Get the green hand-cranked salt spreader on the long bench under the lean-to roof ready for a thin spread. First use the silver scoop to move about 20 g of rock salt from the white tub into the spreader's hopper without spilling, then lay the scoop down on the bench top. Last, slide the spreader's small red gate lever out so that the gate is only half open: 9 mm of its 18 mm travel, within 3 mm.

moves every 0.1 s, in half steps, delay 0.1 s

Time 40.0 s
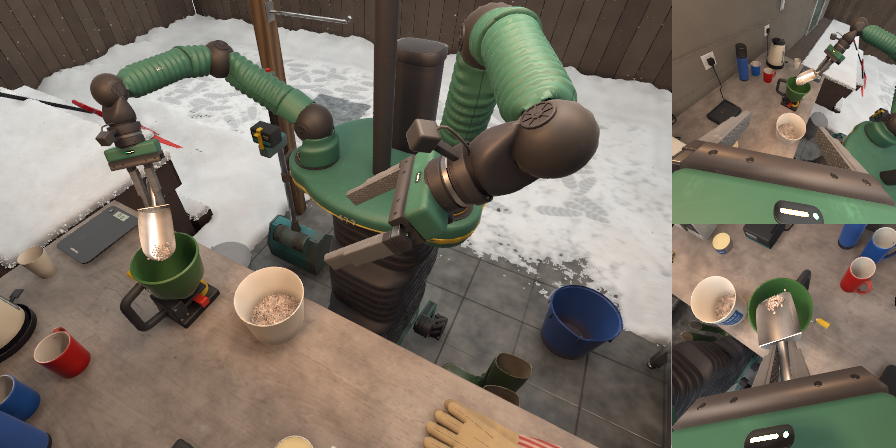C545 R376648416510594467404501473017e410596508 L494593342424562520524497597110e554555406

R508482474535480542500
R507486476526474544500
R504492479516466544500
R502496482509460544500
R503496485505456544500
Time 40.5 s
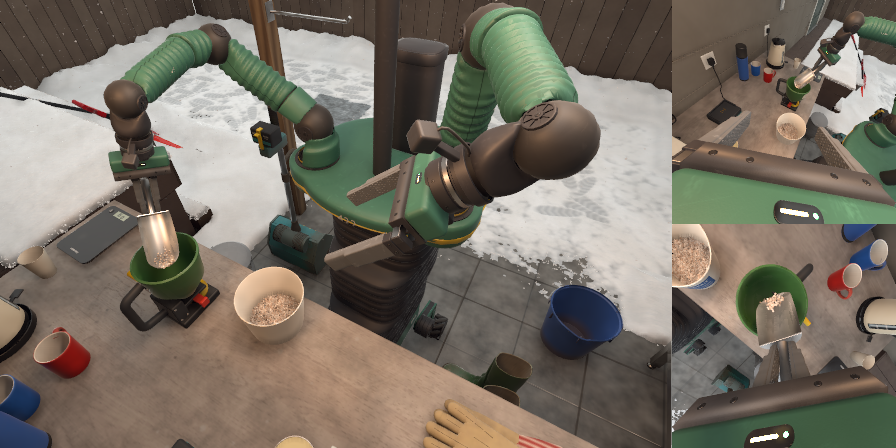C545 R377645410477597489418474449017e414581492 L495593342424562520524497597110e554554406

R504496483501454542500
R503498485500454540500
R503498485498454539500
R503498488496452538500
R506498492495452537500
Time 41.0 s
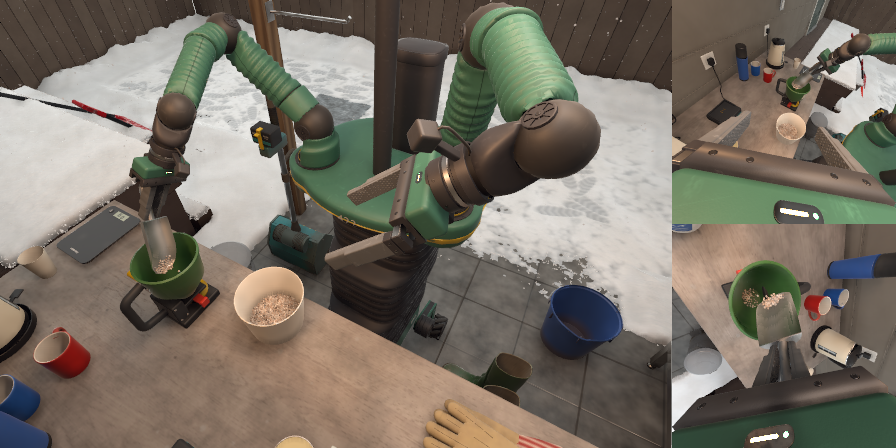C545 R377646405449582474460451423017e420577499 L495593342424562520524497597110e554554406

R506498494493452536500
R508496496491452535500
R508496496491454535500
R511494495490454534500
R512494496491456532500
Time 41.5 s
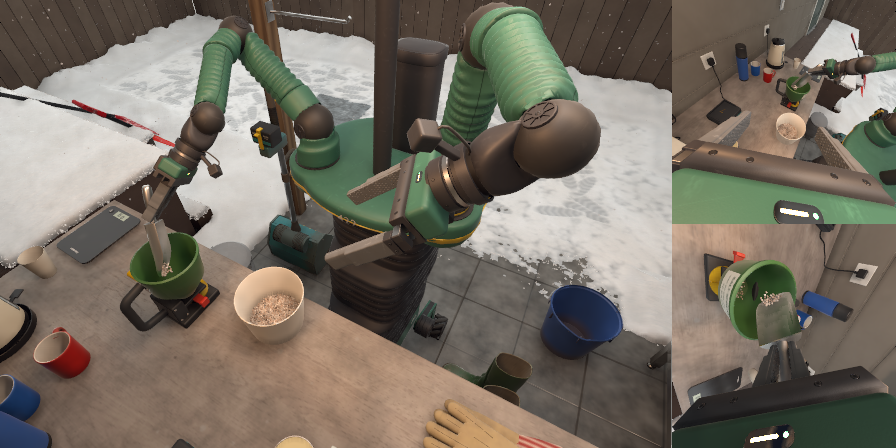C545 R379646403443561445513441420017e423584515 L495593342424562520524497597110e554555406

R510494499492462526500
R509494501496470521500
R506492502496478517500
R506494502496482514500
R506494502496486509500
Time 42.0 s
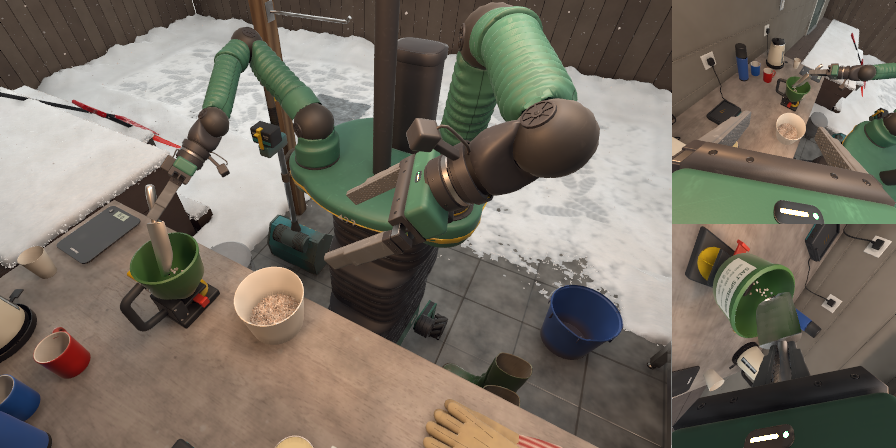C545 R380645403451546426547443433017e425595528 L494593342424562520524497597110e554555406

R506494502497490508500
R503494502
R502496501499498502500
hold
hold
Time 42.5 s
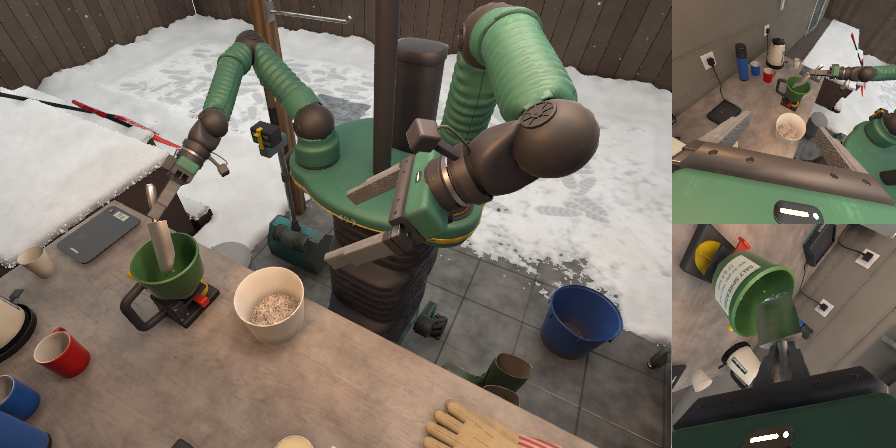C545 R381645403454543422554444437017e426599531 L494593342424562520524497597110e554555406

R504494501
hold
hold
hold
hold
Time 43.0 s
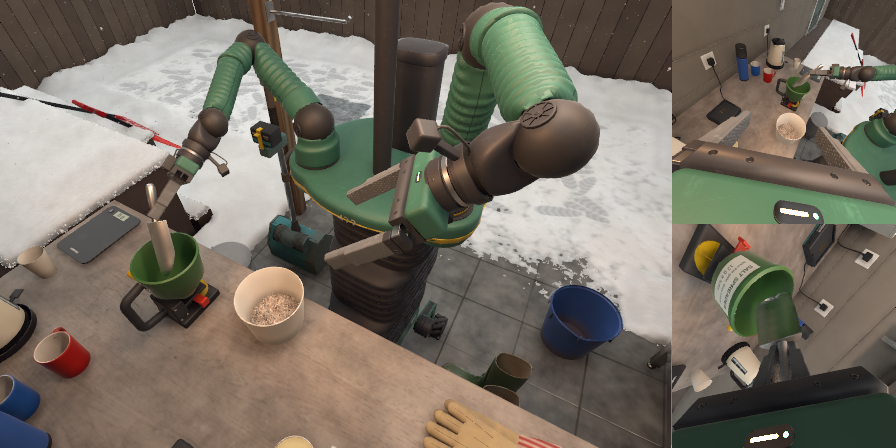C545 R381645403454543422554444437017e427598531 L494593342424562520524497597110e554555406

hold
hold
R501482503500508493500
R498468503500520486500e510454478
R494450501502532475500e519424460
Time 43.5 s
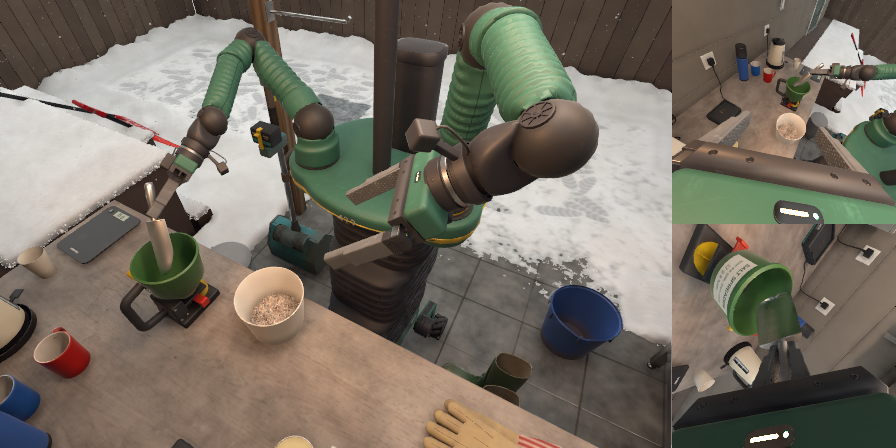C545 R380643403452545424549442435017e427596530 L494593342424562520524497597110e554555406

R496440499504540469500e529410445
R504440493503540466500
R519450486504536464500
R546474470505524463500
R571498454505512463500
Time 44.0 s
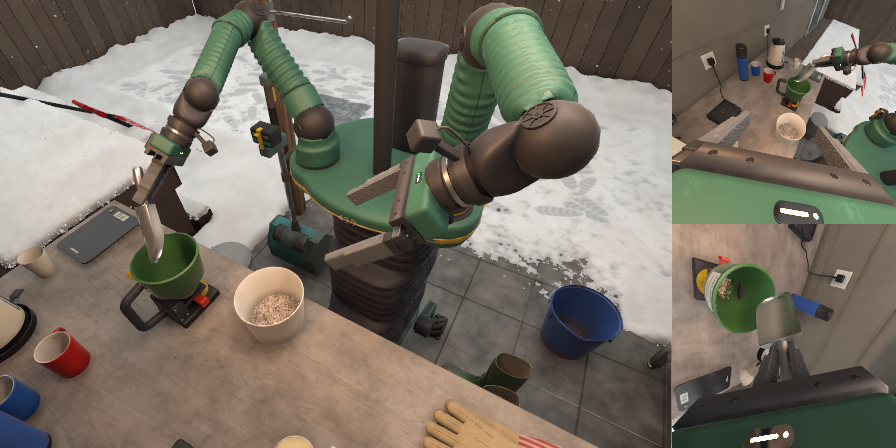C545 R381630401446563444508437422017e433576517 L495593342424562520524497597110e554555406

R589516441508502462500
R600526436509496461500
R605530432508494462500e466494425
R607528432506494461500e468496421
R607526432506492461500e467504419
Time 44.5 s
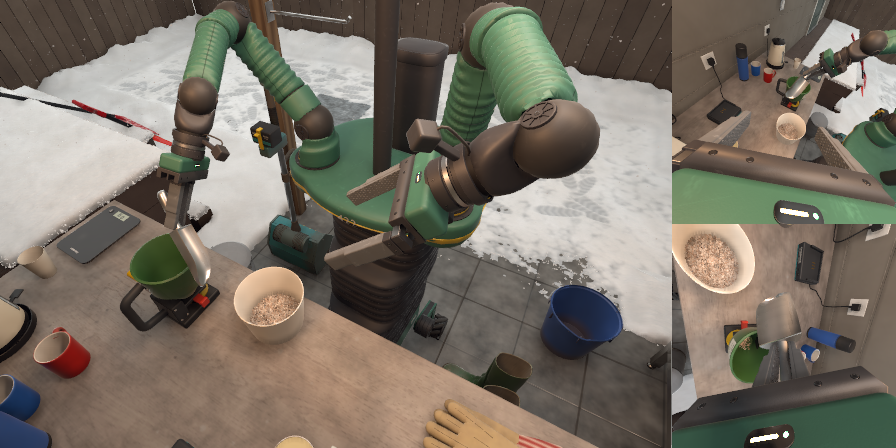C545 R408637383474583451485446417017e425571494 L494593342424562520524497597110e554554406

R606526433506492461500
R602532436508494462500
R601536437508494462500
R597544440507494464500
R593550442506496466500
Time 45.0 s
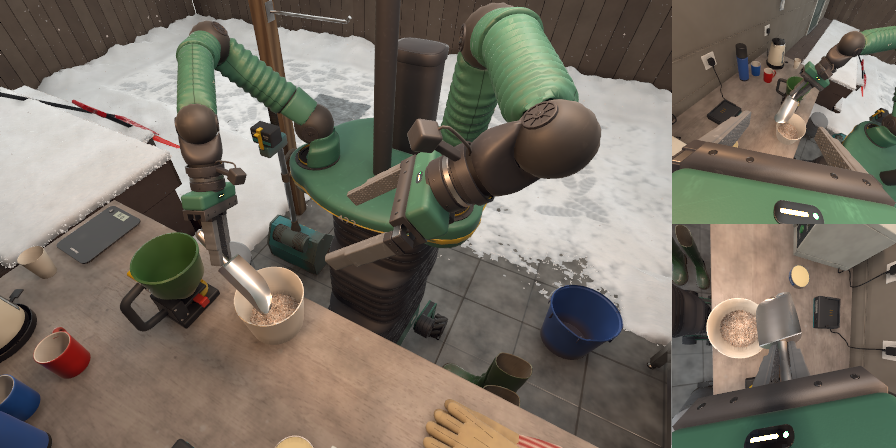C545 R433646367504590457475459412017e418575476 L495593342424562520524497597110e554555406

R588558446505496467500e473546417
R586564446504496469500e477554418
R582570449505496470500e478564421
R578574451505496470500e481576420
R576578450505496470500e484584422
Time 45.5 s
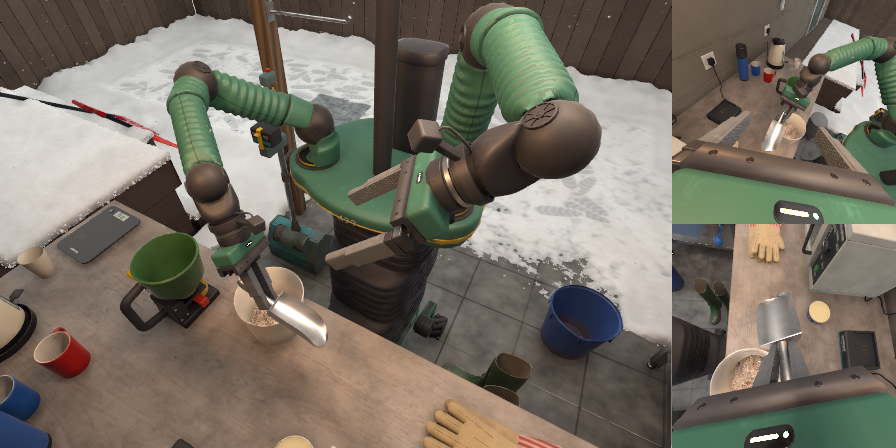C545 R456663353531588464468474409017e412588453 L495593342424562520524497597110e554555406

R576578450503496471500e490590424
R577578452503496471500e499592430
R575576451504498472500e507600431
R572576452504498472500e516608432
R567576456503498473500e522608441
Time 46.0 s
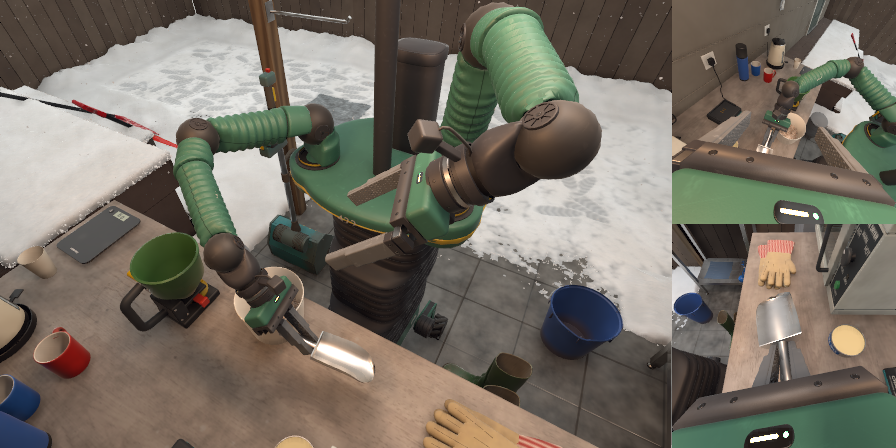C545 R476684340555579471467489406017e411611433 L495593342424562520524497597110e554554406

R554576466502498479500e525594454
R537576477501500484500
R518576488
R505572496
R499560502498500499500
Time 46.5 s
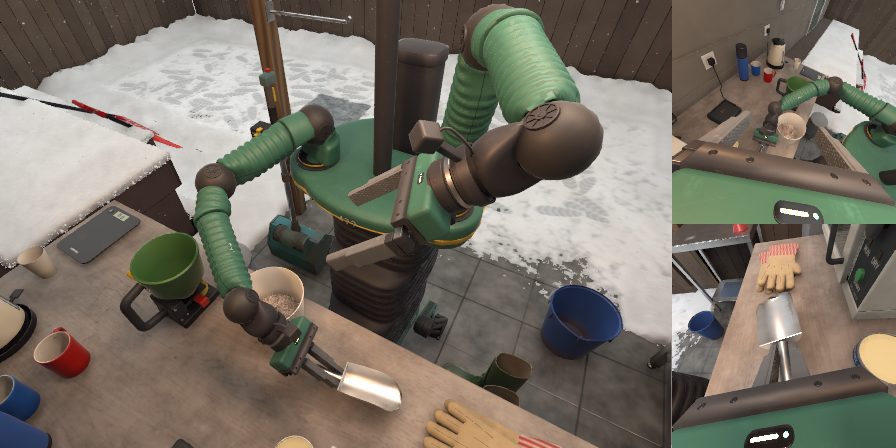C545 R487704332566570474467496406017e417634422 L495593342424562520524497597110e554555406

R498546503
R498528503
R499512502
R499502502
R499502502501500503522
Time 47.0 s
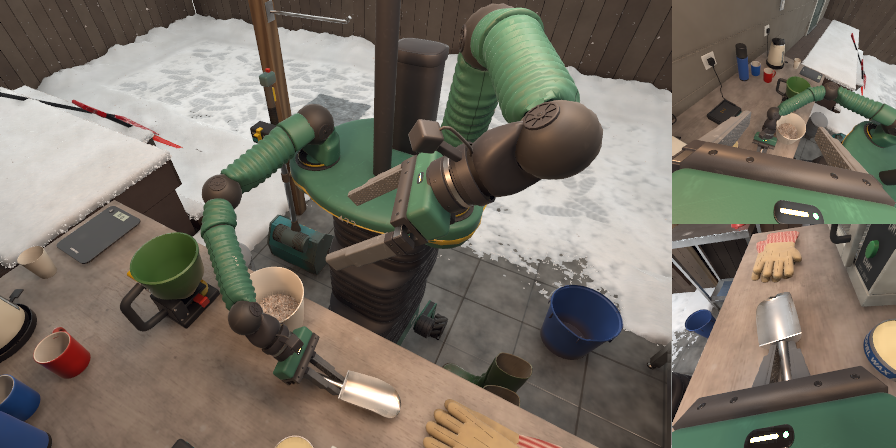C545 R487713332567570474467496406017e419642421 L495593342424562520524497597110e554555406

hold
R499500502
hold
hold
hold
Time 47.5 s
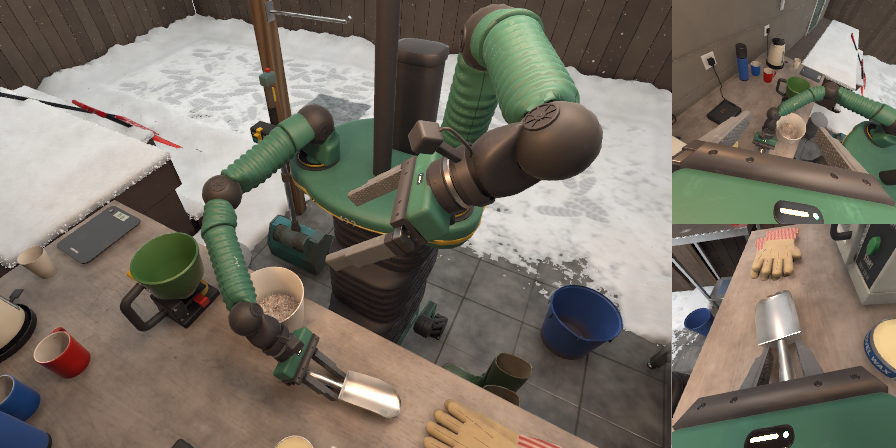C545 R487714332566570474468496406039e419642421 L495593342424562520524497597110e554555406

hold
hold
R498498503
R497498505
hold
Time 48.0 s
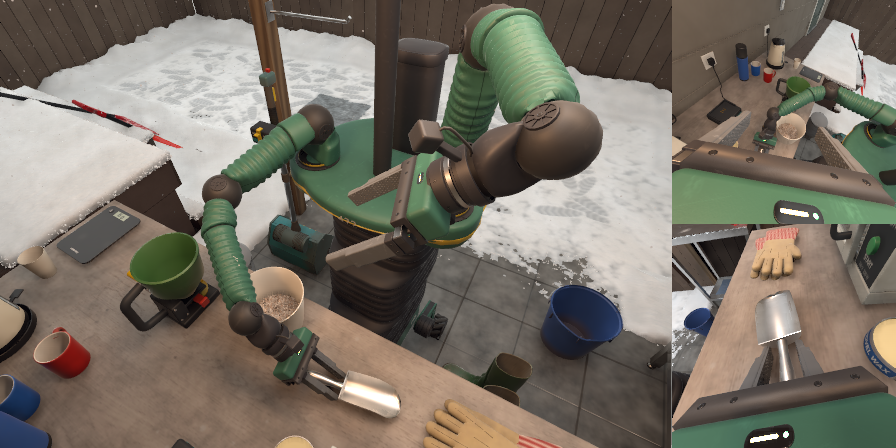C545 R486714332566570474467496406039e419642421 L495593342424562520524497597110e554555406

hold
R499496502
hold
R499490502
R497478505
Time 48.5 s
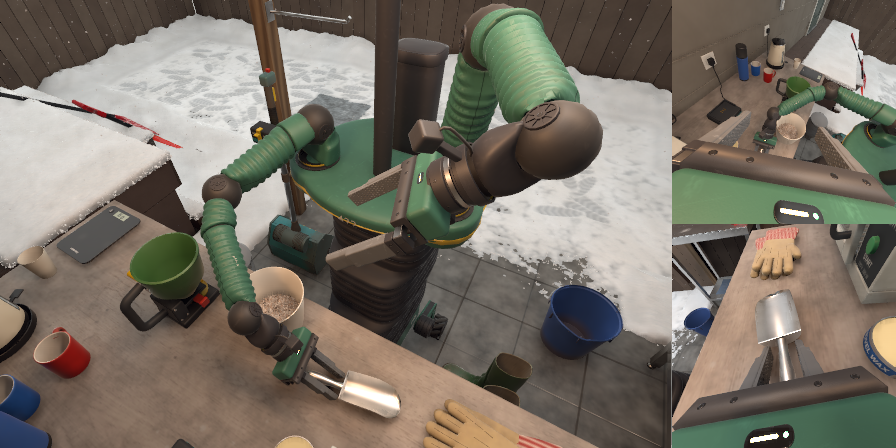C545 R486714332566570474468496406039e419642421 L495593342424562520524497597110e554555406

R491460506
R483436511
R473422516503502507500
R456420526509502515500e485414516
R440428537514504526500e492398516
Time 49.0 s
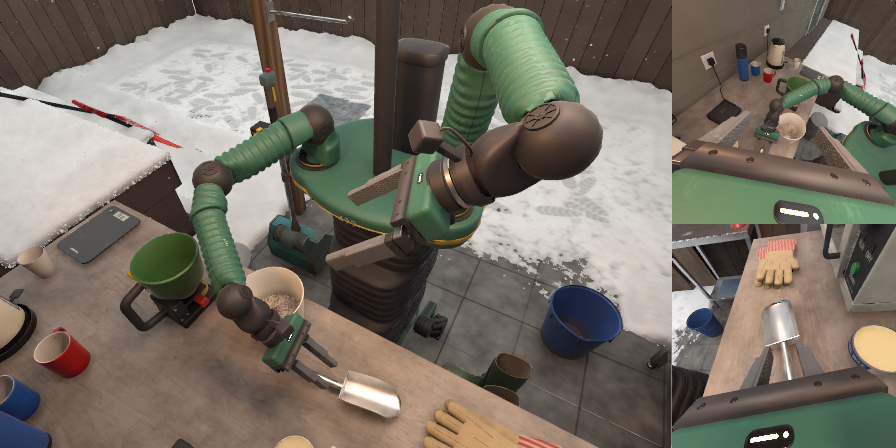C545 R482700335563573474467496406039e415634424 L495593342424562520524497597110e554555406

R420438548517506535500e500390519
R409444558522506543500e512386522
R402444562524506547500
R400444561526506548500
R400450561526506548500
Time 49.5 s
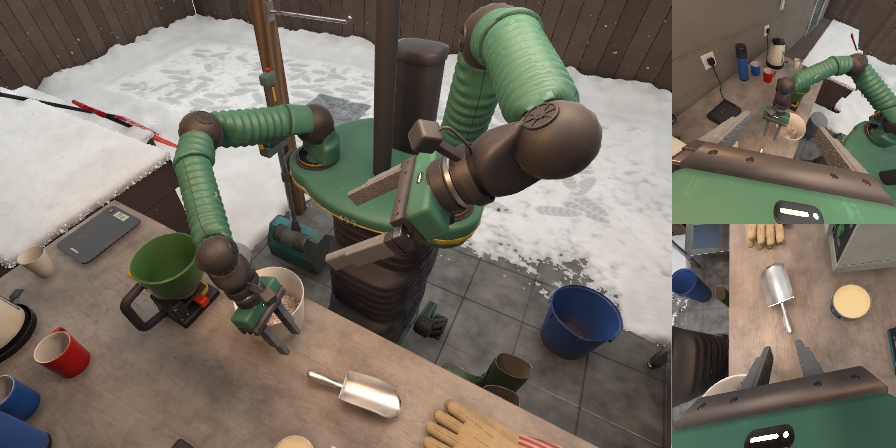C545 R459685348533593486462499407039e416605430 L495593342424562520524497597110e554555406

R399456563526506551500
R395464565526506551500
R392472565525508553500
R391482567527508554500
R394490567528506552500
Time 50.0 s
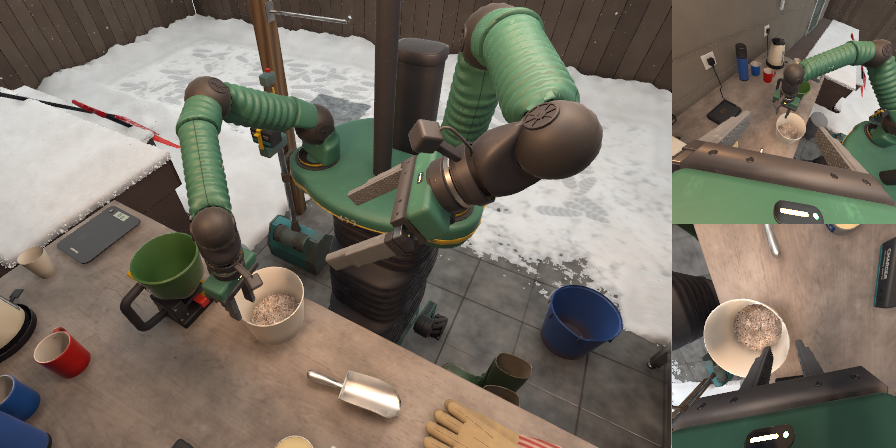C545 R432676364489599506456501410039e424588433 L495593342424562520524497597110e554555406

R399500563526506548500
R410512556520506542500
R427526545515504532500
R446540534510502521500
R462554525
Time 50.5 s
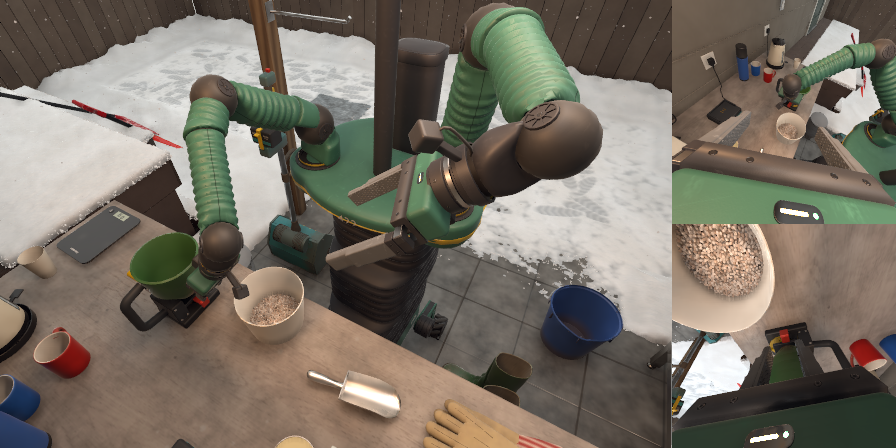C545 R409680377456587525451500413039e428586431 L495593342424562520524497597110e554554406

R475554517502500504500
R485538512501500503500
R493520507
R498508503
R498502503
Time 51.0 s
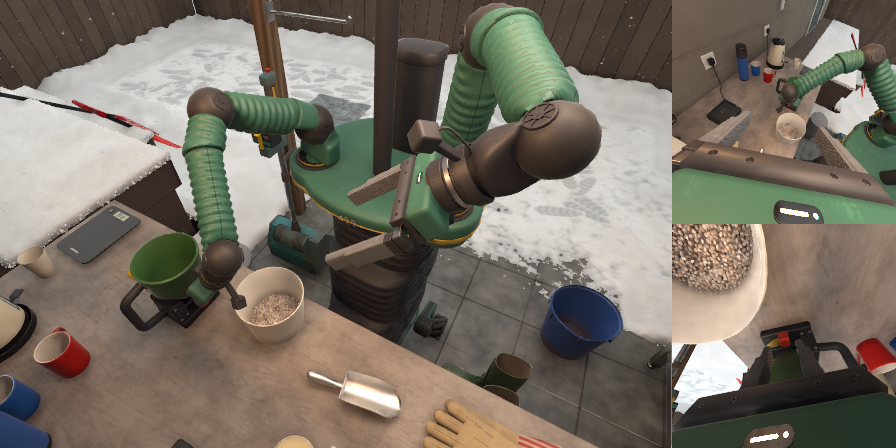C545 R404690380453584526451500413039e426591428 L495593342424562520524497597110e554554406

hold
R501498503
hold
hold
R495510504
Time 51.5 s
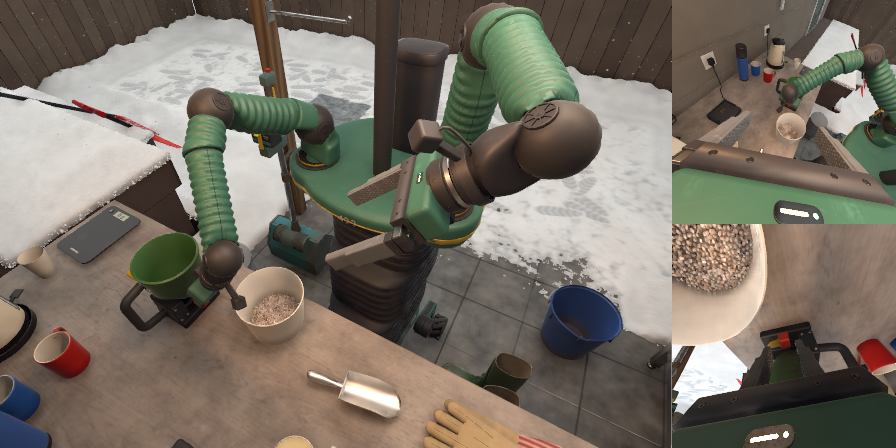C545 R404691380453584526451500413039e426592428 L495593342424562520524497597110e554554406

R490524508
R482538512499502497500
R480546513499502497494
R480540513
R485530512500502500495
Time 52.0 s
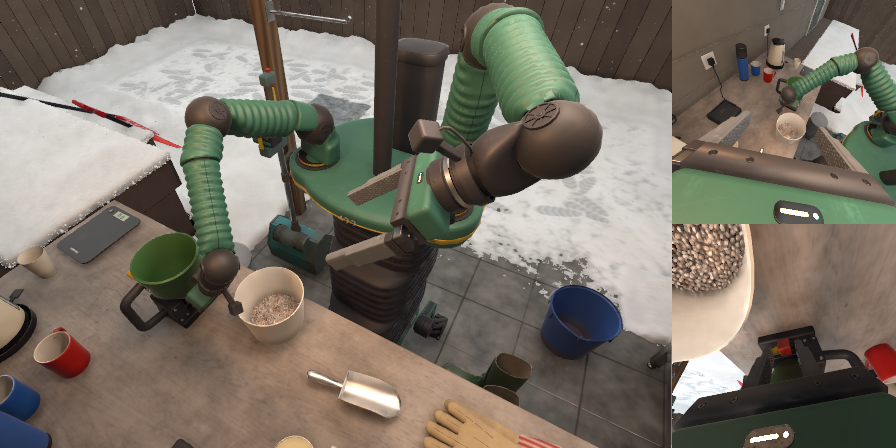C545 R399701382454585527450500414033e423597427 L495593342424562520524497597110e554555406

R492516509
R496510507
hold
R499500502
hold
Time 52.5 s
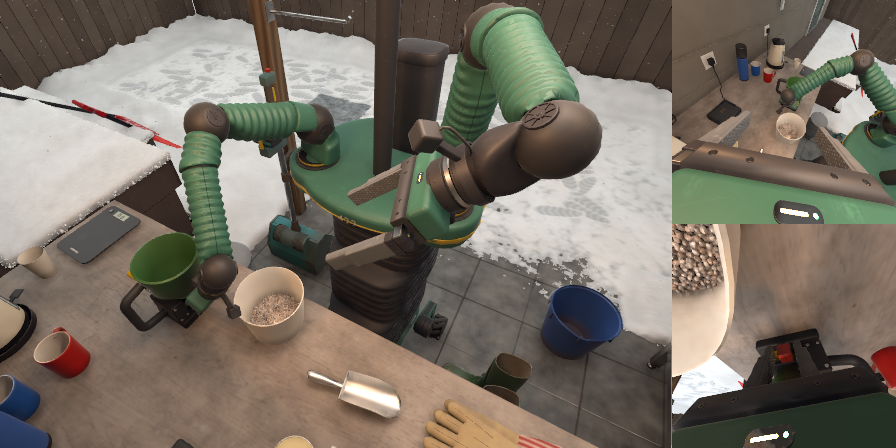C545 R398704383455585527449501414032e422599427 L495593342424562520524497597110e554554406

R499496502500498500485
hold
hold
hold
hold
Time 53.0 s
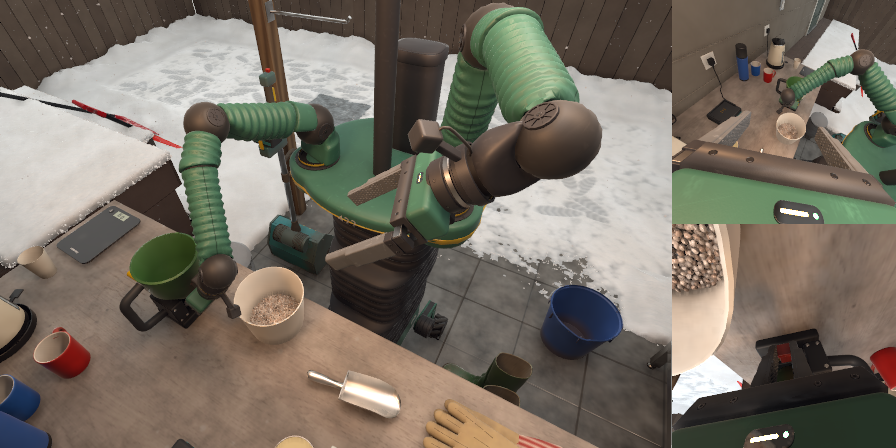C545 R398704383455585527450501414021e422599427 L495593342424562520524497597110e554555406

R502498501
hold
R506500499
R509500497
R513500494
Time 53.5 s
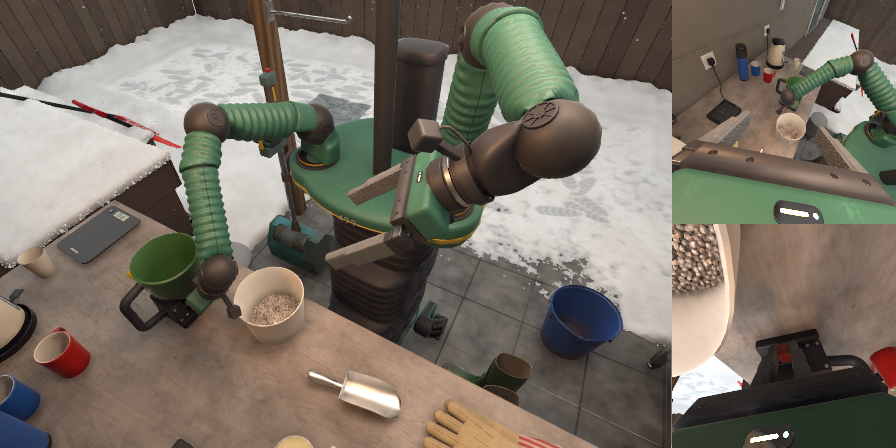C545 R399704383454585527450501414021e422599427 L495593342424562520524497597110e554554406

R512500496
R508500498498500499500
hold
hold
R502498501
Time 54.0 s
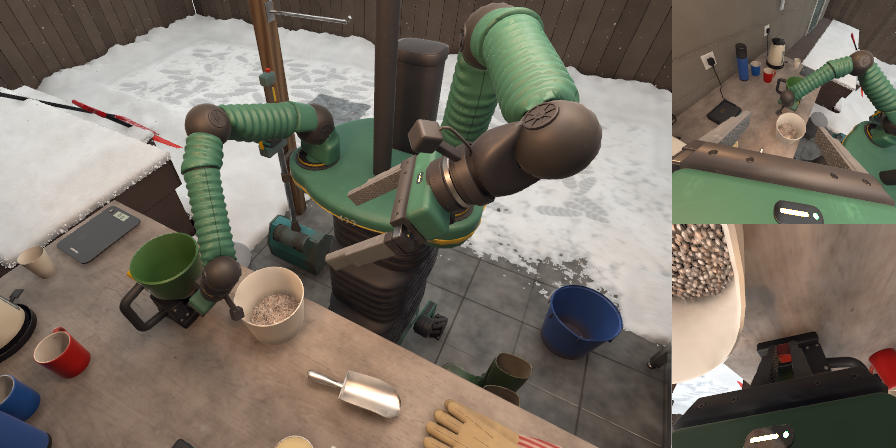C545 R400704382454585527449500414021e423599426 L495593342424562520524497597110e554554406

R502496501500500500515
hold
hold
hold
R503496502
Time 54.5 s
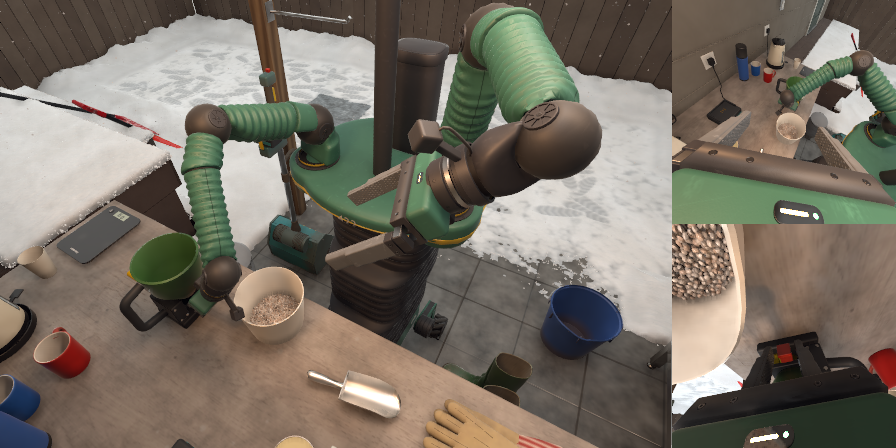C545 R400704382454585527449500414036e423599426 L495593342424562520524497597110e554555406

R507488500
R512476496
R521456490
R532438485498502499506
R542422487495504497500
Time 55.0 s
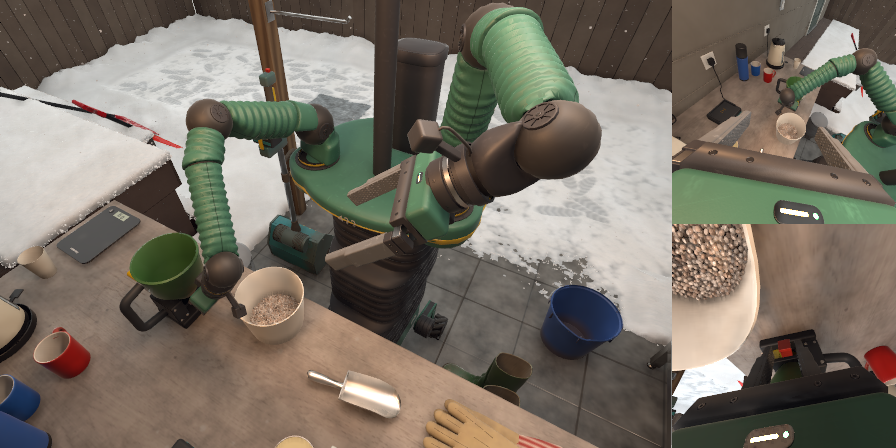C545 R403697380454585527450500414037e424597426 L495593342424562520524497597110e554554406

R548416496491508492508
R550414511485514483500
R550414526478520476507
R549416535474522474500
R546422535474522474500
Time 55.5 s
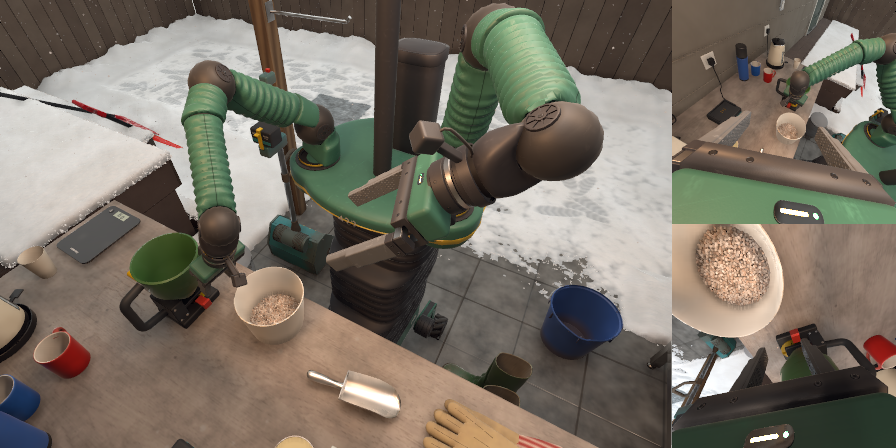C545 R416676381469593519440496420057e427581437 L495593342424562521524497597110e554554406

R536440526480518480500
R523460515488512485500
R512482508496506492500
R503494502499502497503
hold
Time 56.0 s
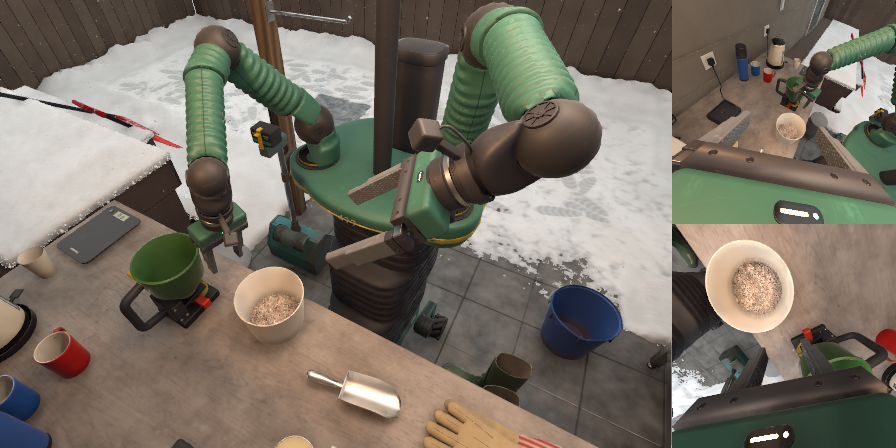C545 R423665386482598509431494428057e429570453 L495593342424562520524497597110e554555406

hold
hold
hold
hold
R501498503
